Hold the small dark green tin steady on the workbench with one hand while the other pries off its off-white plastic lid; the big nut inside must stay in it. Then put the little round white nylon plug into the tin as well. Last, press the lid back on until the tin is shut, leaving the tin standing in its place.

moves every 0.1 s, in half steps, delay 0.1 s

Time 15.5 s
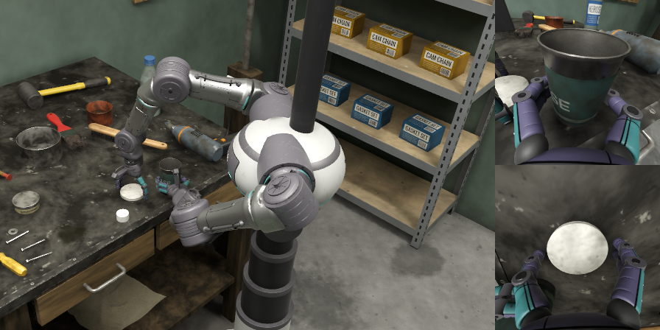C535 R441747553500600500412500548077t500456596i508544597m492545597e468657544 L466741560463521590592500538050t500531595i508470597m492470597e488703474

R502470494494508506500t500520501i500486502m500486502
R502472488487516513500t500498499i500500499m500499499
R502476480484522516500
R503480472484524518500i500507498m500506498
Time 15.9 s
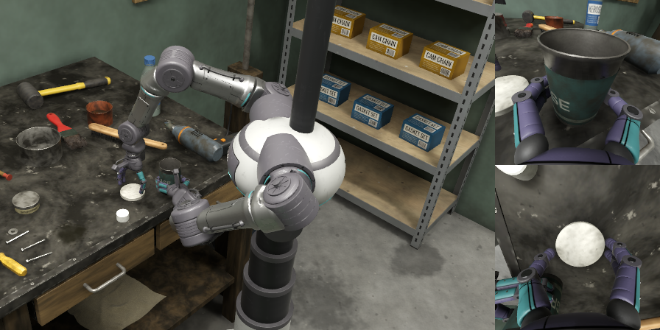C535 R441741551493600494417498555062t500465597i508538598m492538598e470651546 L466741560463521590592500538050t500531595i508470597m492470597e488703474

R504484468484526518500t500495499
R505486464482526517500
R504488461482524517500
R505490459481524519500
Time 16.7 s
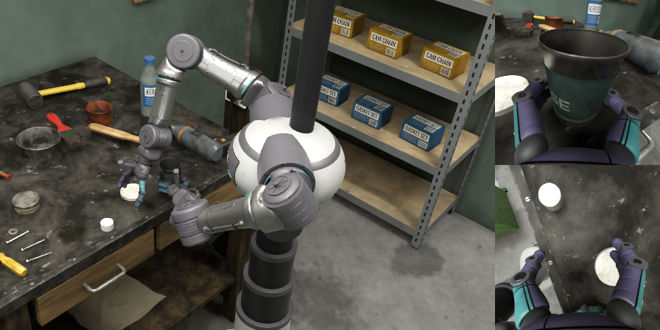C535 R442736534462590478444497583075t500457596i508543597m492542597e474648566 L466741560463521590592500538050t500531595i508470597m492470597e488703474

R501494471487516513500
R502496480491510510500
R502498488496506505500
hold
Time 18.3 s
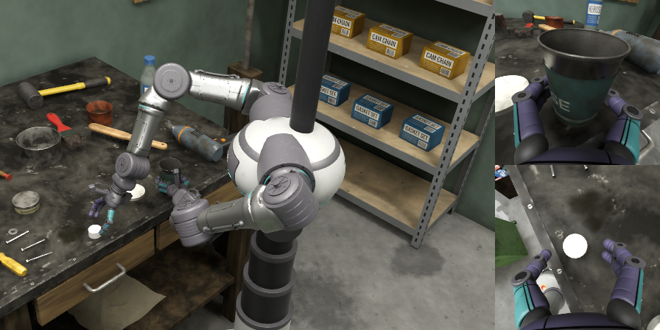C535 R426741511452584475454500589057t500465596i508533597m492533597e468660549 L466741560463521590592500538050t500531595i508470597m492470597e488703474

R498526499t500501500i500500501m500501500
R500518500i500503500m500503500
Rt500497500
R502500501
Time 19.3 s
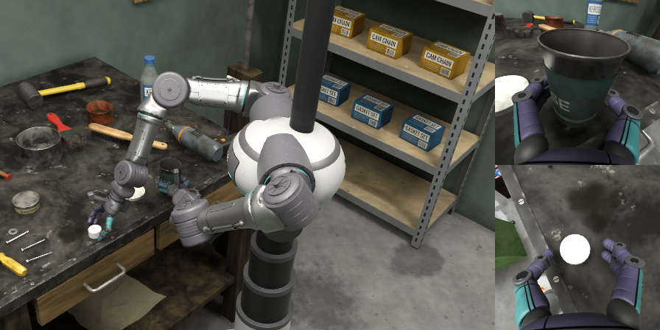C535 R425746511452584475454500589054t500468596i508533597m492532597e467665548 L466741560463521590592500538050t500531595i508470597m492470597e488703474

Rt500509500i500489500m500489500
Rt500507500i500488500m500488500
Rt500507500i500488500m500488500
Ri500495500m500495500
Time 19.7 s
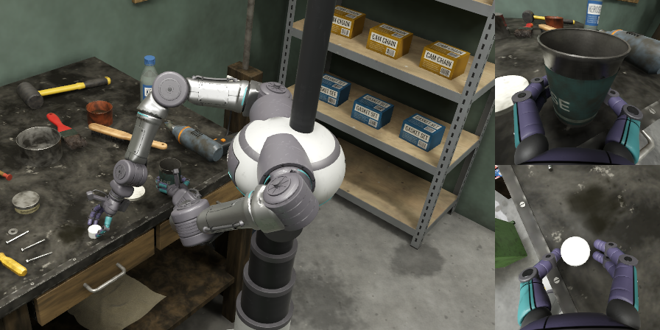C535 R425745511452584475454500589032t500478596i508522597m492521597e467665547 L466741560463521590592500538050t500531595i508470597m492470597e488703474

Rt500501500i500499500m500499500
Rt500506498i500496498m500496498
Rt500512496i500491497m500492497
Rt500515495i500489496m500489496
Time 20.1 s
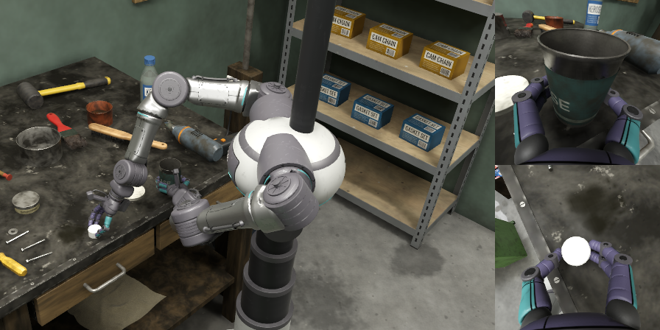C535 R425745511452584475454500589026t500480596i508518597m492517597e467665547 L466741560463521590592500538050t500531595i508470597m492470597e488703474

Ri500489497
Rm500489497
R502496501t500510497i500493498m500493498
R502482501
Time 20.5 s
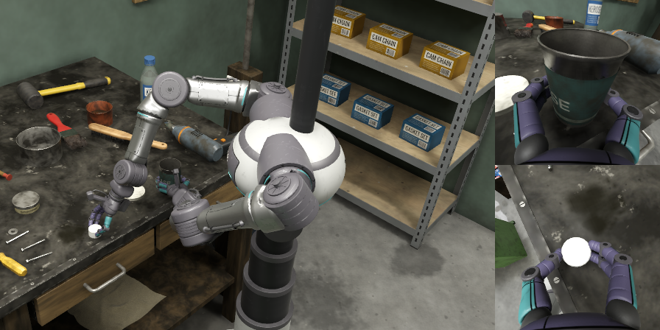C535 R425745511452584475454500589025t500480596i508517596m492516596e467665547 L466741560463521590592500538050t500531595i508470597m492470597e488703474

R503464503500496500500
R513446517500490500500
R528436536500484500500
R545440556500480500500
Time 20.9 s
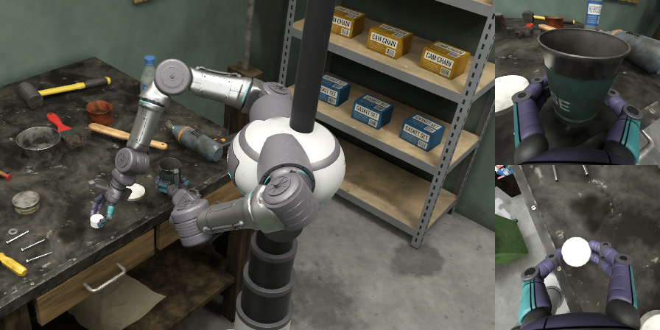C535 R427736514453584473450500587025t500480596i508517596m492516596e468658550 L466741560463521590592500538050t500531595i508470597m492470597e488703474

R557450571500480500500
R564460577500480500500
R565464578500480500500
R565466578500482500500
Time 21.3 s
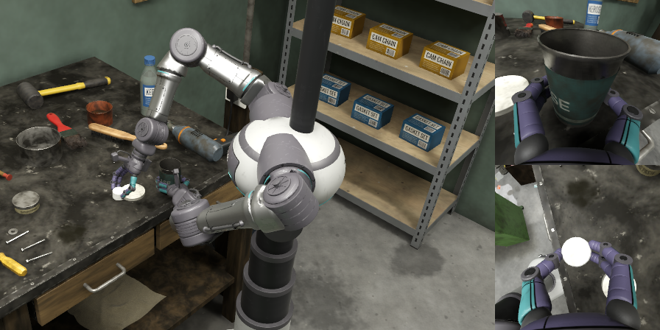C535 R439726529457584466437500578025t500480596i508517596m492516596e476647568 L466741560463521590592500538050t500531595i508470597m492470597e488703474

R565466578500482500500
R565468578501480498500
R565468578501480498500
R564474575500480500500
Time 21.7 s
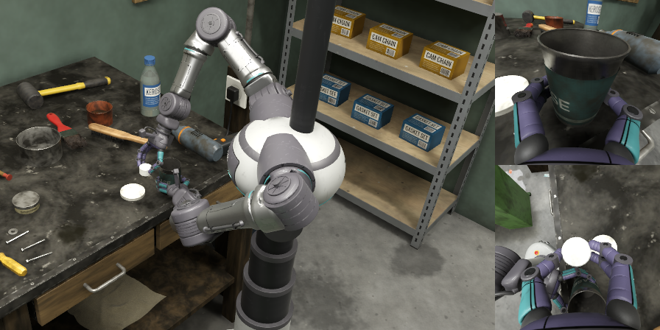C535 R453719546463584460427500568025t500480596i508517596m492516596e491639583 L466741560463521590592500538050t500531595i508470597m492470597e488703474

R561486572500480500500t500511497i500491498m500491498
R547508557500482500500t500510497i500492498m500492498
R530528537503484499500
R515534519503490499500
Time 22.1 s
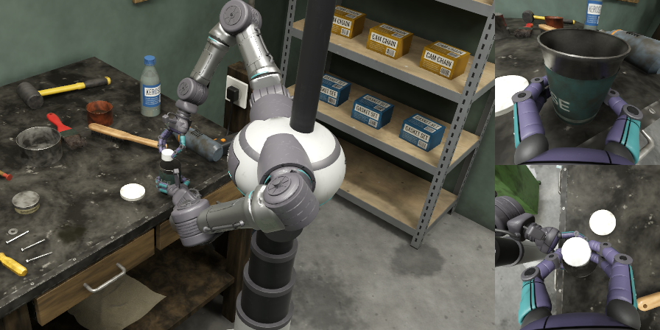C535 R465718559469583455418500557025t500480596i508517597m492516596e506635591 L466741560463521590592500538050t500531595i508470597m492470597e488703474

R506532508
R501528503
R500522500
R498512499
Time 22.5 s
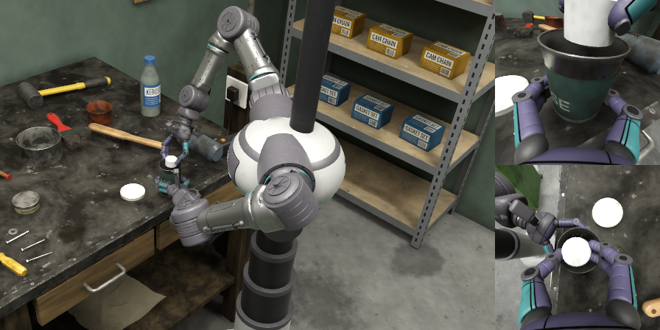C535 R466725561471584455416500554025t500480596i508517597m492516596e505641594 L466741560463521590592500538050t500531595i508470597m492470597e488703474

hold
R500500500
hold
Rt500508498i500494499m500494499
Rt500503500i500498500m500498500
R500498500t500499500i500501500m500501500
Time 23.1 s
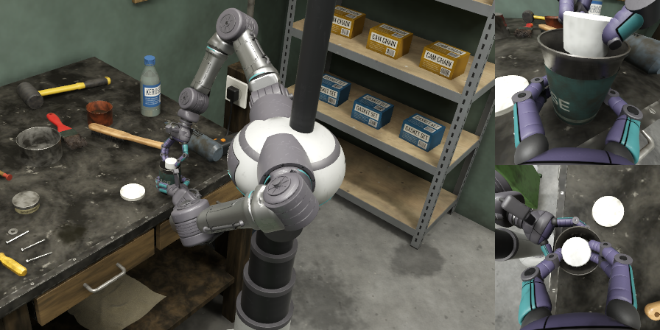C535 R466726561471584455416500555025t500480596i508517597m492517597e504642595 L466741560463521590592500538050t500531595i508470597m492470597e488703474

R500496500
R501496498500498500500t500499500i500501500m500501500
R501490498m500501500
R500482500t500497500i500503500m500503500
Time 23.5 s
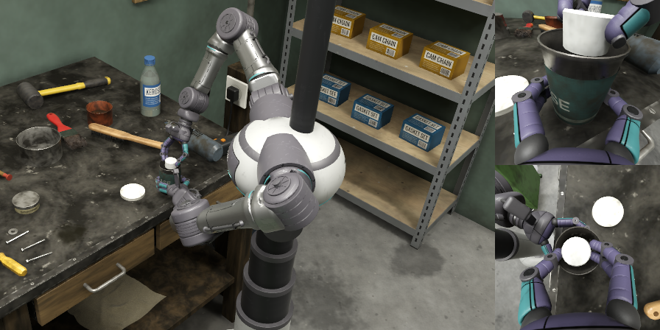C535 R466725561471584454416500554029t500478596i508519597m492518597e504642595 L466741560463521590592500538050t500531595i508470597m492470597e488703474

R494474498503500499500t500494500i500507500m500508500
R485470495508500496500t500491500i500510500m500511500
R457478488516498490500t500489500i500512500m500513500
R428492481523496486500t500488500i500513500m500513500
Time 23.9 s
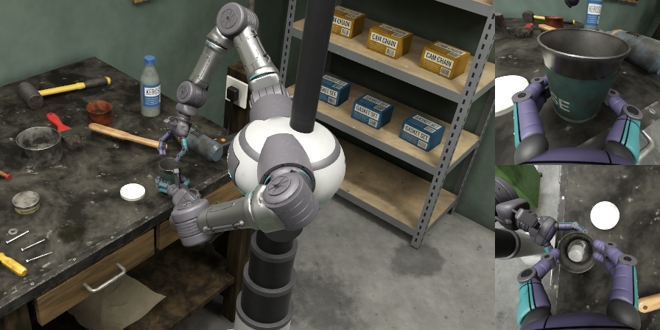C535 R465721561472586457416500554040t500473596i508524597m492524597e503636591 L466741560463521590592500538050t500531595i508470597m492470597e488703474

R412514474526494483500t500488500i500513500m500512500
R412536472526494483500t500488500i500512500m500512500
R432560476526494483500t500489500i500511500m500511500
R455572483526496485500t500494500
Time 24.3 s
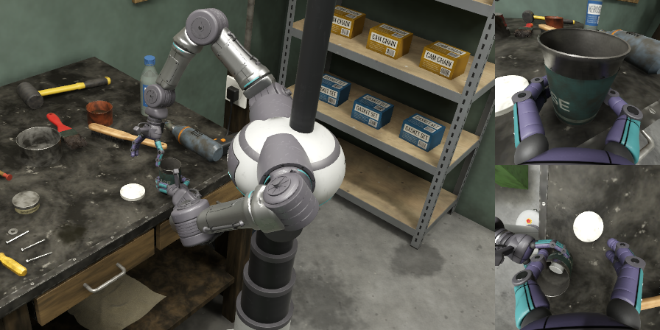C535 R448723556484595473414500551070t500459596i508540597m492539597e483635569 L466741560463521590592500538050t500531595i508470597m492470597e488703474

R476562490520496490500
R490544497513496494500
R498522499
R500506500503500499500
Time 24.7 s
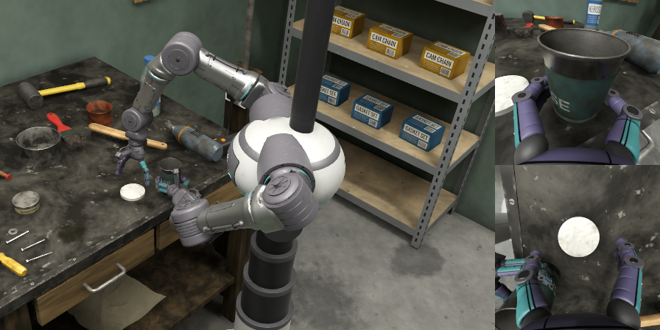C535 R441737554493599487412500548083t500453596i508547597m492547597e472646556 L466741560463521590592500538050t500531595i508470597m492470597e488703474

R502500501
hold
R499500502m500499500
R498504499505500497500t500505501i500497501m500497501
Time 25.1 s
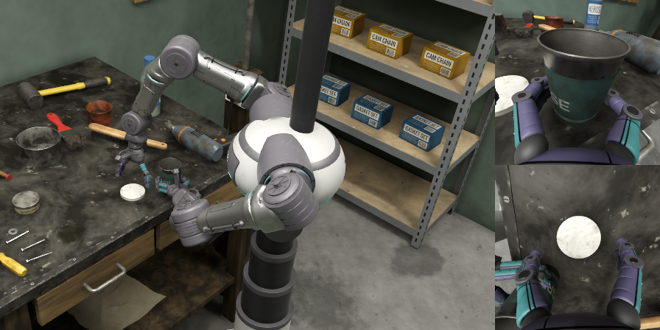C535 R442738554494599488412500548083t500453596i508547597m492547597e472647555 L466741560463521590592500538050t500531595i508470597m492470597e488703474

R498512499510500495500t500501500i500500499m500500499
R497522497515500492500t500505501i500497501m500497501
R497532497516500490500t500498499i500501499m500501499
R497532497511500493500
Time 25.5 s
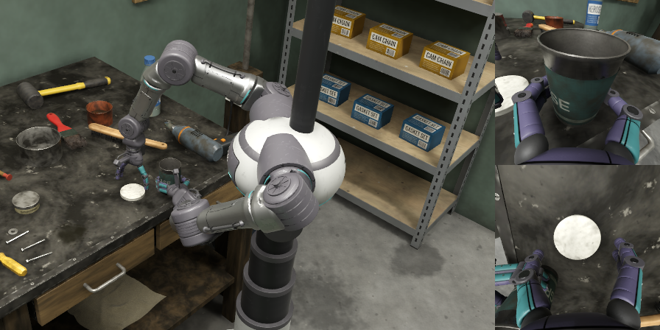C535 R441740554497600495412500548079t500455597i508545597m492545597e470650550 L466741560463521590592500538050t500531595i508470597m492470597e488703474

R499528497505500497500
R501522498
R500516500
R500508500
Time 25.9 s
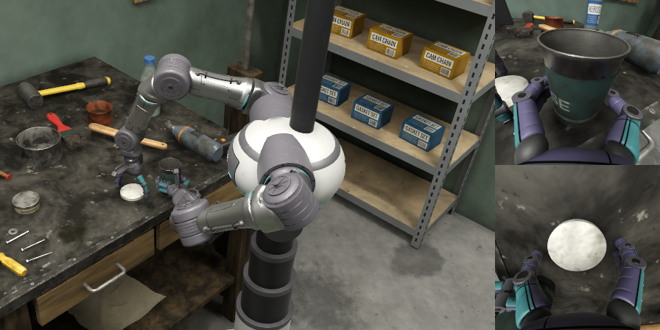C535 R441747553500600500412500547082t500453596i508546597m492546597e468656546 L466741560463521590592500538050t500531595i508470597m492470597e488703474

hold
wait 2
Rt500504500i500496500m500495500
Rt500508500i500492500m500492500
Rt500511500i500489500m500489500
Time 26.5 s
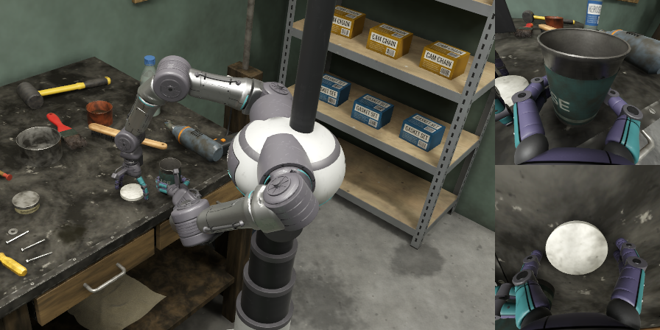C535 R441748553500600500412500548081t500454596i508546596m492546596e468657546 L466741560463521590592500538050t500531595i508470597m492470597e488703474

Rt500511500i500488500m500488500
Rt500509500i500488500m500488500
Rt500505501i500494501m500498501
Rt500502502m500495501
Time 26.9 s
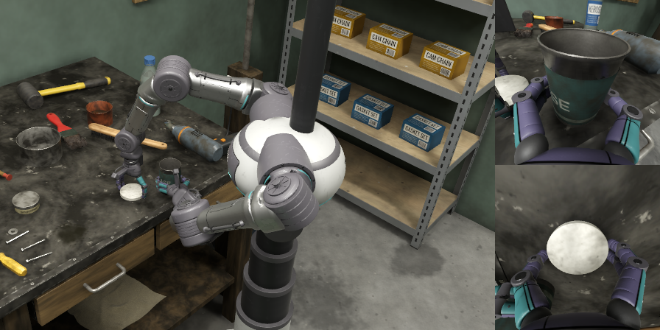C535 R441747553500600500412500548063t500462595i508536596m492536596e468657546 L466741560463521590592500538050t500531595i508470597m492470597e488703474

Rt500511502i500489501m500489501
Rt500521500i500483500m500482500
Rt500523499i500482499m500481499
R502496501t500524497i500481498m500480498
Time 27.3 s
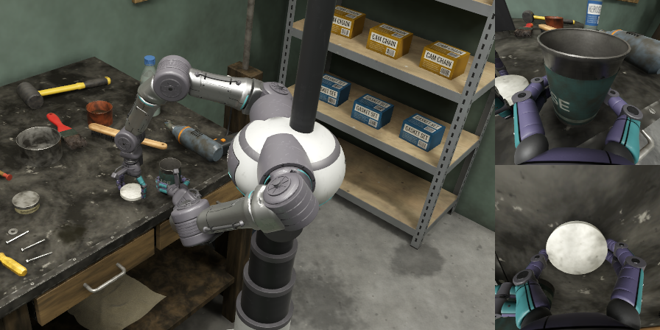C535 R440747553500600500412500548061t500462597i508535597m492535597e468656546 L466741560463521590592500538050t500531595i508470597m492470597e488703474

R502482501i500481498
R500466500500496500500m500480498
R500454500500486500500
R500444500500474500500
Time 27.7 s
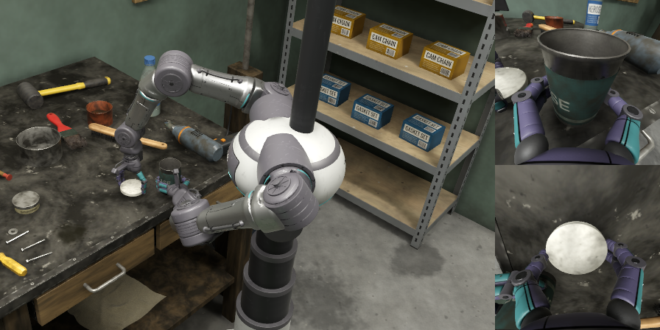C535 R441742553500600500411500545061t500462596i508534597m492534597e469653546 L466741560463521590592500538050t500531595i508470597m492470597e488703474

R500432500500468500500 Lt500462486i500533489m500533488
R508430502500464500500
R517438505500464500500
R531454508500464500500e527452507
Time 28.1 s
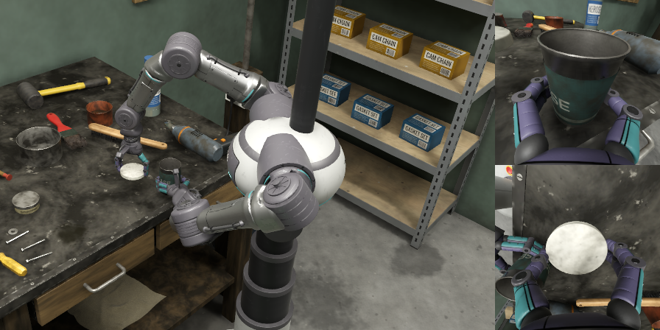C535 R442728554500600500403500522060t500462596i508534597m492534597e473642547 L466741560463521590592500538050t500531595i508470597m492470597e488703474

R546470513500462500500
R560484517500462500500
R569494520500464500500
R571498521500466500500
